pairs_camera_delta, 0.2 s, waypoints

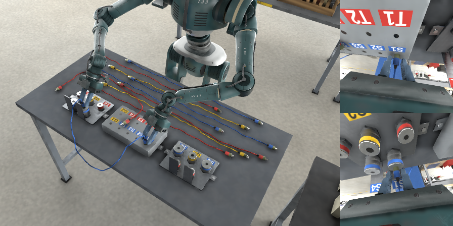R -407 -49 1348, -38 90 22, 83 44 -34, 26. L -100 113 1228, -48 84 27, 69 55 -47, 26. Base. Camera 1069, 3 -67 -74

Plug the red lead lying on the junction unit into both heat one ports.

R: position x=+8 y=-22 z=-3 rotation rx=+1.9 ry=-1.9 rz=-3.6 | L: position x=+11 y=-20 z=-6 rotation rx=+1.0 ry=+3.7 rz=+2.1 | base forward=+0 left=+0 turn_left=+0.0
